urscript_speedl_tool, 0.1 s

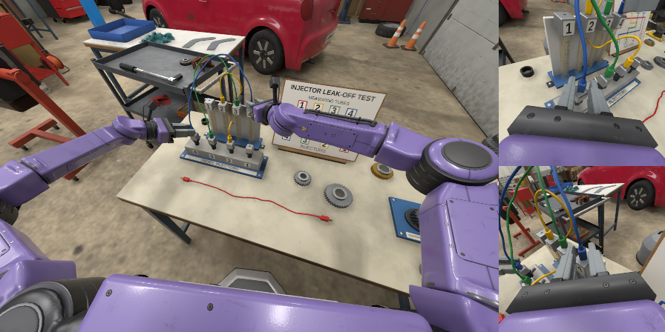R 13 360 572, -44 29 85, 89 0 46, 26. L -236 446 524, 77 41 49, 54 0 -84, 26. Base. Camera 584, 0 79 61, 100 0 0

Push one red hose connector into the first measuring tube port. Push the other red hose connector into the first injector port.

speedl(in_tool([-0.001, 0.001, -0.206, -0.06, -0.32, -0.19]), a=5) # right
rq_move(185) # right
speedl(in_tool([0.002, 0.002, -0.108, 0.05, -0.29, 0.23]), a=5) # left
rq_move(185) # left
set_base([0.000, 0.000, 0.00])
